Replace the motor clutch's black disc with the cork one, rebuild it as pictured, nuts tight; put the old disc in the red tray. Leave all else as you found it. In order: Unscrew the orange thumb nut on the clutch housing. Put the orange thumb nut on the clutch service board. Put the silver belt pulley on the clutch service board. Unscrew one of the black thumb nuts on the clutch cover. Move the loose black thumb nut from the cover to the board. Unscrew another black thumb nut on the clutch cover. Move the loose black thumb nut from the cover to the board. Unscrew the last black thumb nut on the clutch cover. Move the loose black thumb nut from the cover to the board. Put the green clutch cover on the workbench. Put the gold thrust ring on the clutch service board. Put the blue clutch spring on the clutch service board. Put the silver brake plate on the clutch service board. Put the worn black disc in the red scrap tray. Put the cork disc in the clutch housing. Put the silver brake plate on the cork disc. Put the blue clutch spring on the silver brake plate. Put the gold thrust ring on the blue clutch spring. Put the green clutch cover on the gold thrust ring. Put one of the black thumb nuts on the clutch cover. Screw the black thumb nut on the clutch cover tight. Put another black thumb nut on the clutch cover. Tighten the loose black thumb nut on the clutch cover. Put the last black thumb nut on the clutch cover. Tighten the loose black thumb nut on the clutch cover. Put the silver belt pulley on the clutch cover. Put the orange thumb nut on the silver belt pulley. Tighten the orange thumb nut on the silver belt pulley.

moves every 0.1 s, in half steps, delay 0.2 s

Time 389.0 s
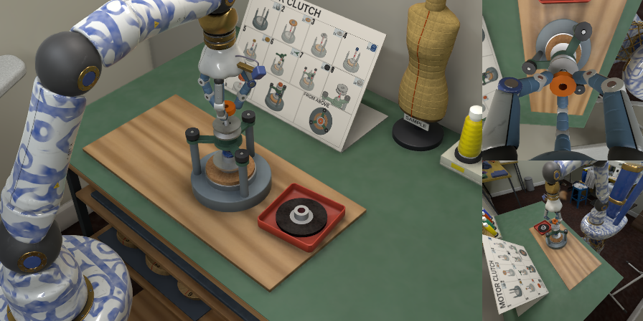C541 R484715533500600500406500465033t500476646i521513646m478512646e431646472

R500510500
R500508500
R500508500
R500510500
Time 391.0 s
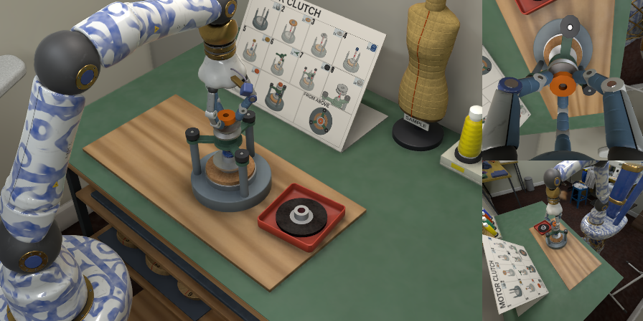C541 R484720533500600500402500518033t500476646i522512646m479513646e430646473

R500500500500606502500
R500500500500606502500
R500500500500606500500
R500500498500606500500
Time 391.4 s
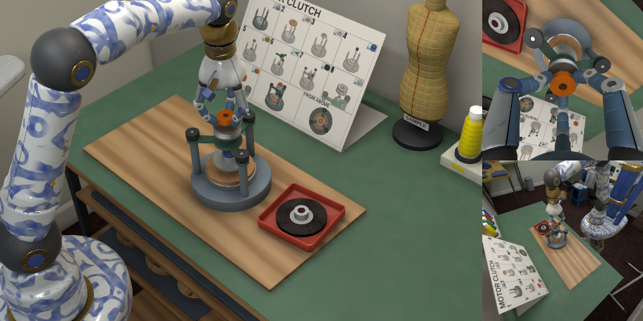C541 R484720533500600500454500589033t500476646i522512646m479513646e428645475

R500500498500606500500m510492495
R500500500500606500500i488494495
R500500500500606500500
R500500500500606500500
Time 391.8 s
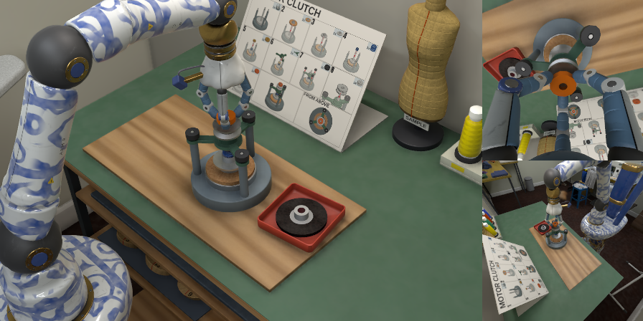C541 R484720533500600500523500597033t500476646i522512646m479513646e426645476

R500500500500606500500
R500500500500604500500
R500500500500604500500
R500500500500606500500
